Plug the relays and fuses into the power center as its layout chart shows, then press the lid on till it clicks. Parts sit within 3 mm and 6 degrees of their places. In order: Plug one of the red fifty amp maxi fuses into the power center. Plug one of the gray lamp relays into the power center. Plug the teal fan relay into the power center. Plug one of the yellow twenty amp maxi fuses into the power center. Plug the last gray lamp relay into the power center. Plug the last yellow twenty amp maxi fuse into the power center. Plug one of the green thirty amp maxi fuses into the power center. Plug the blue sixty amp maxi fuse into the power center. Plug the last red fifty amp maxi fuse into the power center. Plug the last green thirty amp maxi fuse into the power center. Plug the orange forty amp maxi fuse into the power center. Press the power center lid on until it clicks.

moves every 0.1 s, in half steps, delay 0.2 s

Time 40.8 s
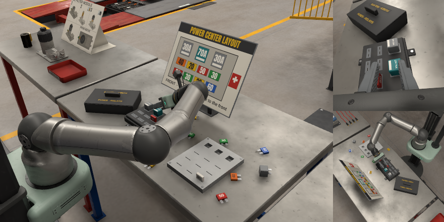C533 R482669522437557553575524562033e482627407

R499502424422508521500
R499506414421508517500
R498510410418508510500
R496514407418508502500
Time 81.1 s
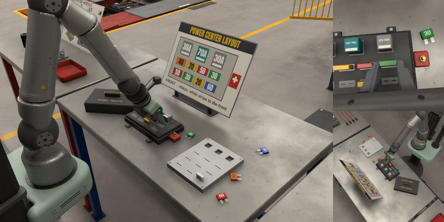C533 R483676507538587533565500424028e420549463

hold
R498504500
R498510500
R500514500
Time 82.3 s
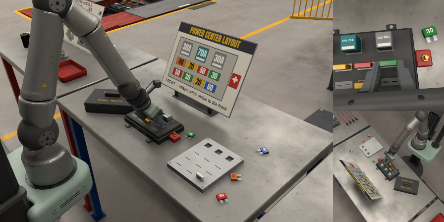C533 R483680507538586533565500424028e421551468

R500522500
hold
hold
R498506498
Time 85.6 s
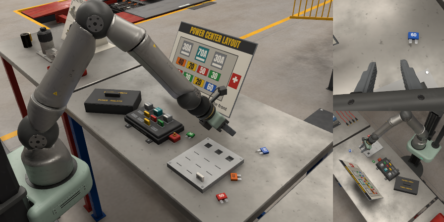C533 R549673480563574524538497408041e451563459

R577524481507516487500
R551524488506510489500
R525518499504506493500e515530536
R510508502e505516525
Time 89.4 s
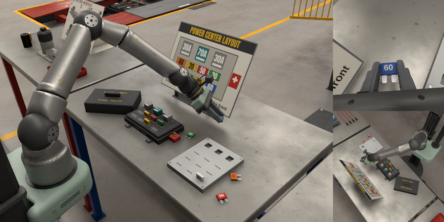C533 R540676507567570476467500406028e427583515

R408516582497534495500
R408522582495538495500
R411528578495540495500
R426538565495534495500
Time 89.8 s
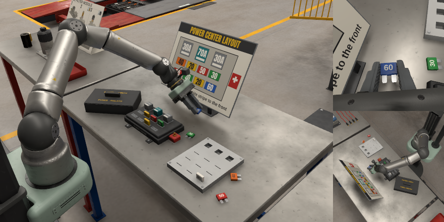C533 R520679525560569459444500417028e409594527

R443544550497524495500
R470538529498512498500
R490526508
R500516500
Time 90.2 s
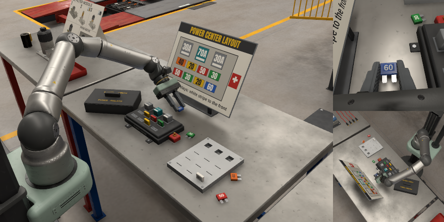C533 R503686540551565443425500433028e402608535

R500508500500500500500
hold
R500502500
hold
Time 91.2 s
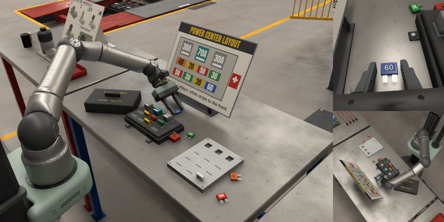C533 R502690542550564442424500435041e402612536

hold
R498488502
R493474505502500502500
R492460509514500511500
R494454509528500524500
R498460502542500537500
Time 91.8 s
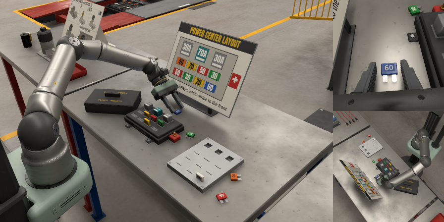C533 R501688542550565442424500435041e401610535

R500472498552500547500
R505480495555500550500
R507486493557500550500
R508490489557502550500
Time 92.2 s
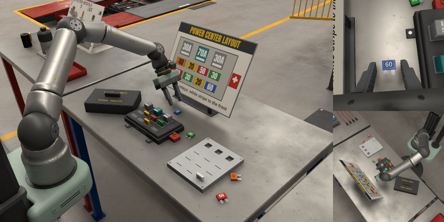C533 R500679543525592470424499434041e418582518

R511492488556502548500
R511498488556500548500
R510502490557500550500
R512506490559500551500
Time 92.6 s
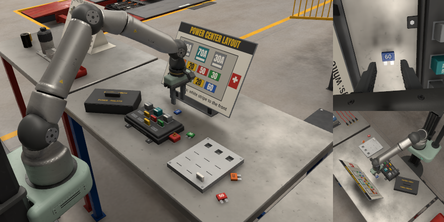C533 R502677541494600506424500435041e434574503

R510510492559500551500
R505512493559500551500
R503512496557500550500
R500514500545500540500
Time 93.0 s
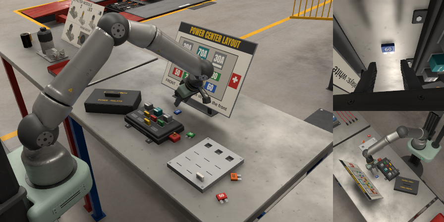C533 R504678539456574551424500434041e462584484

R498516502529500526500
R495510503516500513500
R500504500505502505500
hold
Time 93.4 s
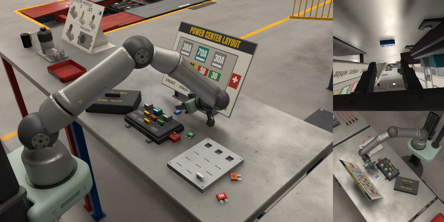C533 R504680539441545567425500434041e473595478

hold
hold
hold
R490520510
R482538517
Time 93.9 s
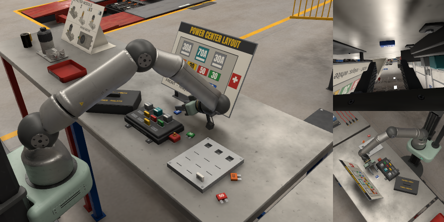C533 R504680539441542569424500435041e474596477

R482540519
R487532514
R492522511
R495514507
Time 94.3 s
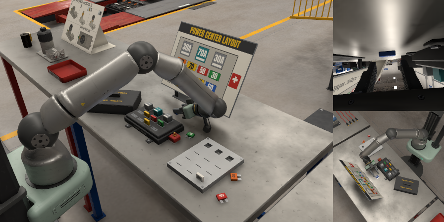C533 R501687542441542569424500435041e474599479

R497508504
hold
hold
R500502502500500500460
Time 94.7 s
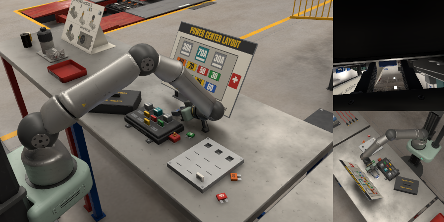C533 R500690543441542569424500435041e475601480

hold
hold
R498502500
hold
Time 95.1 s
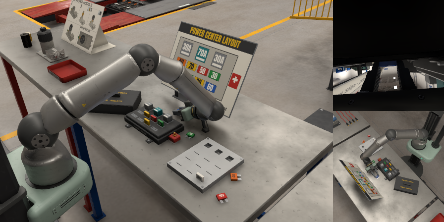C533 R500690543441542569424500435028e475601480

hold
R498490500
R498474500500500498500
R497450495502498488500e473454501
R494436489505494475500e458428496
R486436479507488453500
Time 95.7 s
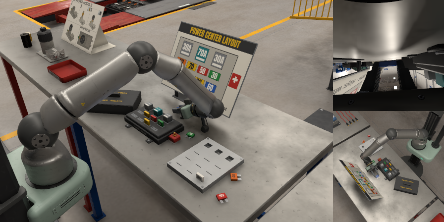C533 R500684543443544569424504435028e472595480

R482446466509484433500
R476456456507478426500
R471462449503474425500
R467468440498470428500
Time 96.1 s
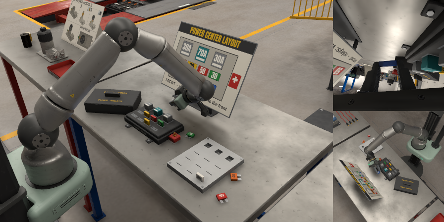C533 R496673537457560567438535429028e462579477

R462474433494468429500
R461484431489466431500
R461492431485462432500
R462500435480460435500
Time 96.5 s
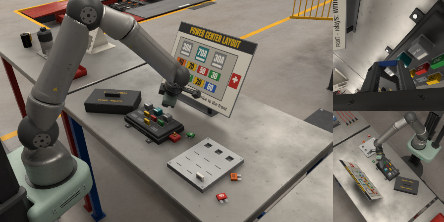C533 R489666523482579559483556419028e441559468

R465508440476460438500
R470516447471458439500
R474524456469458443500
R480536465467460451500
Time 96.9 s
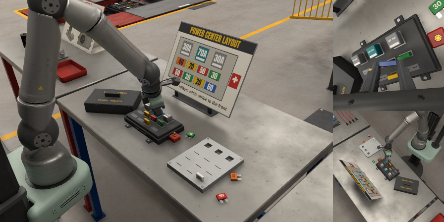C533 R480667509509590544535538414028e421549459

R487542475469466459500
R493534486480480478500
R497520495493494493500
R500510498
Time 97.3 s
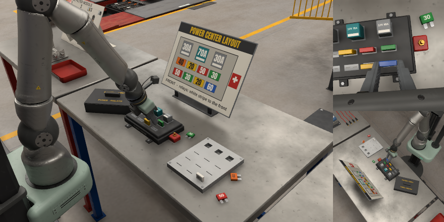C533 R476675502530591528565502424028e415547457

R500506498
R500504502
hold
hold
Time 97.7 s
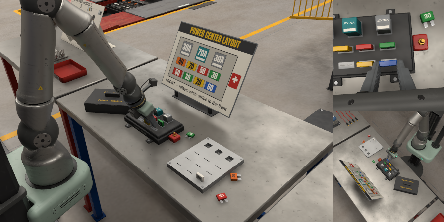C533 R476677502532591527566500425028e417547458

hold
R500504500500502500500
R500508500
R500512500
R502514498
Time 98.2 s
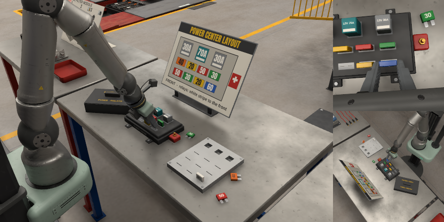C533 R476678502532591527565500424028e418548458

R500510500
R500504500
hold
hold
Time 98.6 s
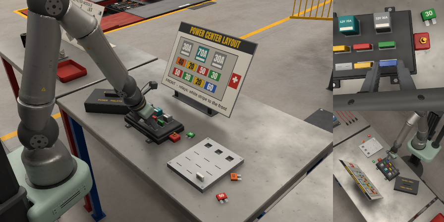C533 R476680502532591527565500424028e422548457

R500510500
R500516500
R500520498
R500524500
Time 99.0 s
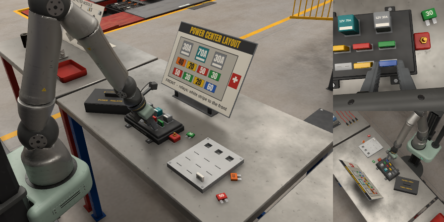C533 R476680502532591527565500424028e423549456

R500522500
hold
hold
R500506498
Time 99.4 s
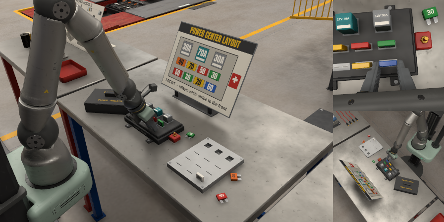C533 R476682502533590528565500424028e427550454

R500498500
R500496500
hold
hold
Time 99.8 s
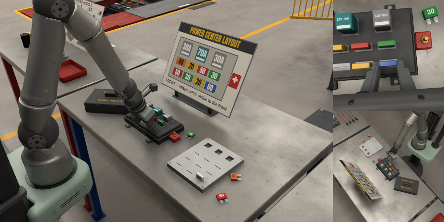C533 R476682502532591527565500424028e425550456

R500496500500502500510
R500496500500502500507
hold
hold
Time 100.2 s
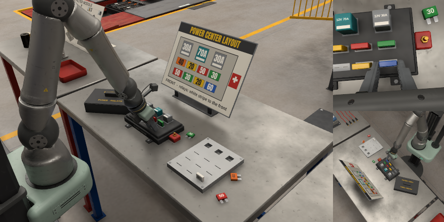C533 R476682502532591527565500424038e425549457

R500500500
hold
hold
R498486498
R497470495
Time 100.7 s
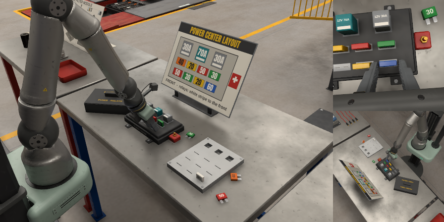C533 R476681502532591527565500424035e424549457

R495466497500498500500
R497472495498498500500
R502478492496496499500
R504482491492494498506
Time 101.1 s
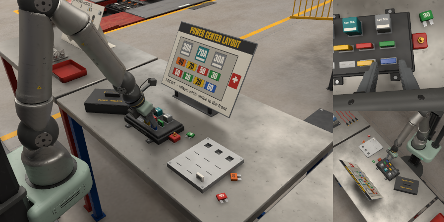C533 R476675501532591527565499424035e413547458

R509486484484492497500
R512486480480488496500
R524488464472482496500
R540490445462476496500
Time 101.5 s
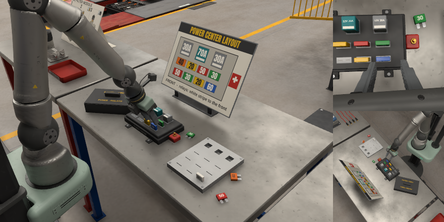C533 R477671498532592521570492429041e409546459

R553492427458472498500
R565494409455470499500e521510537
R571500400457472502500
R572504402460474504500
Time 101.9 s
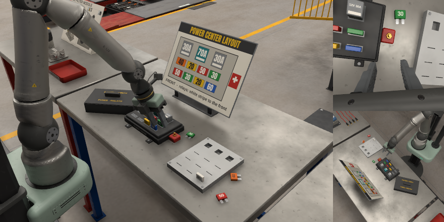C533 R486669485531595500581473448041e409547462

R573508400462474507500
R573510400462476507500
R573512400464476509500
R572514402463476513500
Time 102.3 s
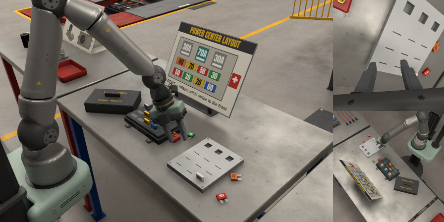C533 R502670462530593478590465476041e419550470

R572518402460474515500
R572520404456472518500
R565524409452472525500
R554530421449470531500
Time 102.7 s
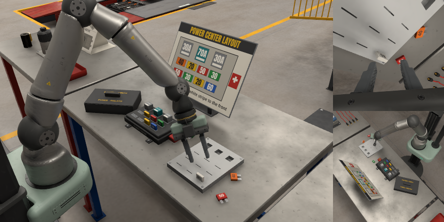C533 R521673438526585453596474507041e440562479

R540530445456474526500e560574549
R520526471472486517500e535556538
R506518489488494508500e516530522
Re506510509
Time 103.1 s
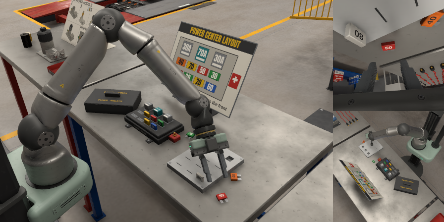C533 R529678425521572434596497528041e452574485

hold
hold
hold
hold
R504522493498500500500
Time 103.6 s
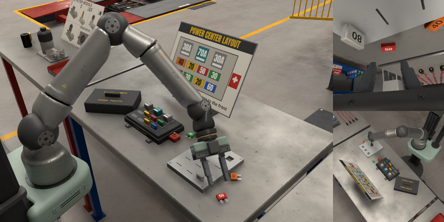C533 R530680424521571433596500529041e454578488

R507542485
R509544485
R505534487
R504524491500498500500
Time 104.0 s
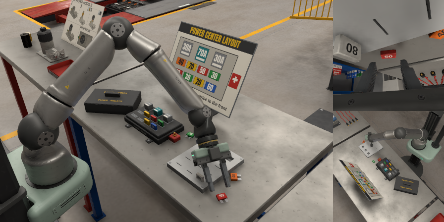C533 R531687422521570432596500529041e459584489

R503514495
R500506498
R500502500
hold
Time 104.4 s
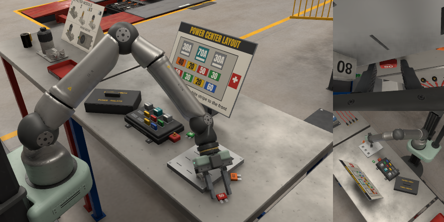C533 R531690421521570432595500530041e461586489

R500502500500500500460
hold
hold
hold
hold
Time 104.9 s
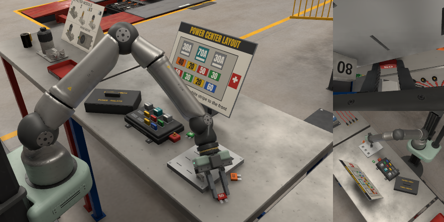C533 R531690421521570432595500530028e461586490

hold
R500490500
R500474502502500502500
R492452511500496510500
R483438525497488524500
R466440550495476544500
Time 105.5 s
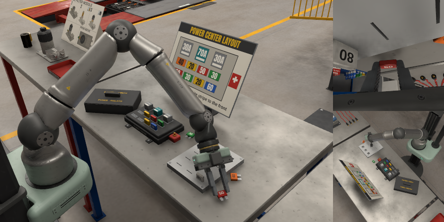C533 R531686421520571432595502530028e460584488

R449450571496468560500
R438460588498466563500
R432468595500468559500
R429474598504470554500
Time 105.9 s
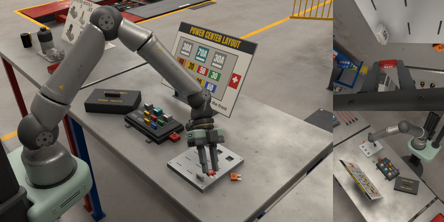C533 R522674434508574433581534548028e452571481

R429480598506474550500
R429484598507474546500e474490509
R429488600508476542500
R429490602508476540500
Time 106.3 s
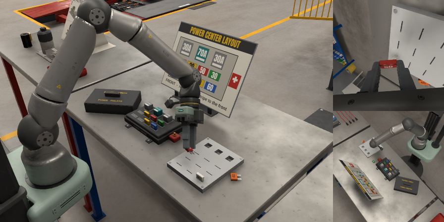C533 R507668455493576436549559564028e444565479

R429492600510476541500
R429496602512478541500
R429498602513478539500
R429500602515476540500
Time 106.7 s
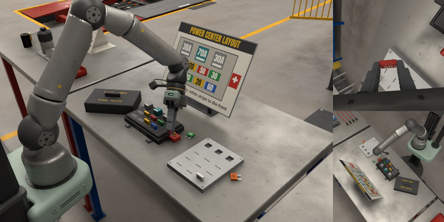C533 R491666478482577439516564575028e439564482

R427504600516474542500
R429508600520474545500
R429512600524472545500
R429516598529468551500e516528530
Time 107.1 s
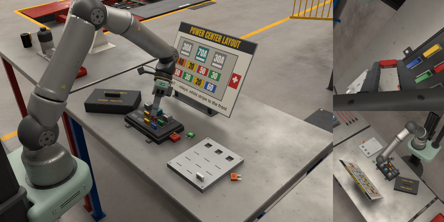C533 R475666500470576442481555582028e439566486

R433522593532466555500
R443532580535466552500
R457540563534472545500
R474536538523484529500e540534502
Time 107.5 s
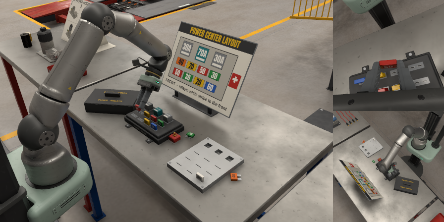C533 R461669521454573449445522581028e443572492

R491528516e530522494
R497516504504500503500e518512493
R498508500e511506494
R500504498e507502495
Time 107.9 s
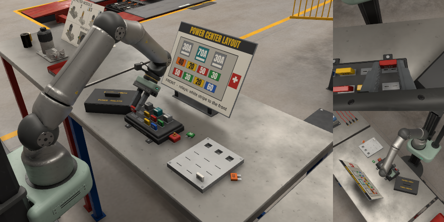C533 R456676528447571454435501576028e450579494

Re504502499
hold
hold
R502502502
R502502502500500498500
